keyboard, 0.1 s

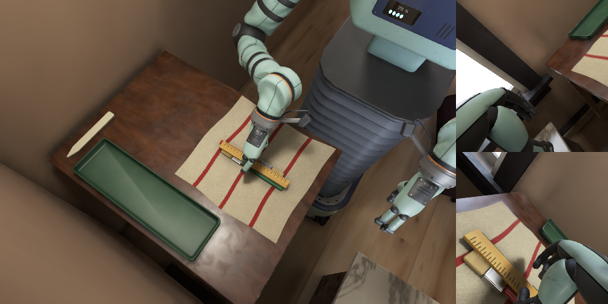R 73 671 300, 0 100 0, -56 0 -83, 21, tips 14 16 91, 14 62 92, 5 37 62. L 325 572 152, 0 100 0, 57 0 82, 42, tips 13 -12 104, 18 -66 105, 4 -67 105. Base. Camera 703, 2 90 44, 100 -2 0

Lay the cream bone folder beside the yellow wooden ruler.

R> a17 r6 w5 e4 L> x1
